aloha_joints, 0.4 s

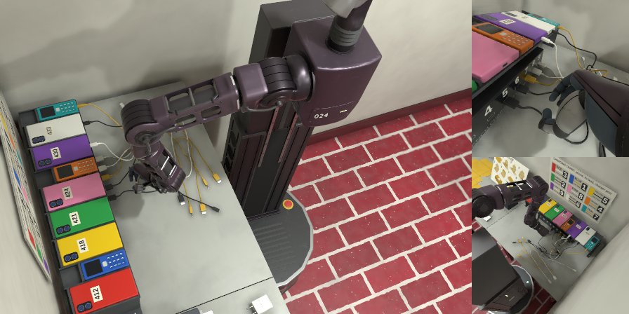R joints -14 80 -72 102 43 -61 -125, -9 -490 63, 4 -42 -91, -100 -8 0, 7, tips 14 25 91, 15 53 92, 5 37 62, -8 34 56, -18 33 50. Torso joints 840. Base. Camera 738 -594 1450, -47 27 -84, 31 94 12
[-0.250, 1.405, -1.249, 1.782, 0.752, -1.061, -2.186, 0.09, 0.014, 0.025, 0.091, 0.015, 0.053, 0.092, 0.005, 0.037, 0.062, -0.008, 0.034, 0.056, -0.018, 0.033, 0.050, 0.840, 0.000, 0.000, 0.000]

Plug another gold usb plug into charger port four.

[-0.251, 1.406, -1.249, 1.788, 0.750, -1.064, -2.181, 0.09, 0.014, 0.026, 0.091, 0.015, 0.053, 0.092, 0.005, 0.037, 0.061, -0.008, 0.034, 0.056, -0.017, 0.033, 0.050, 0.840, -0.001, 0.004, -0.005]
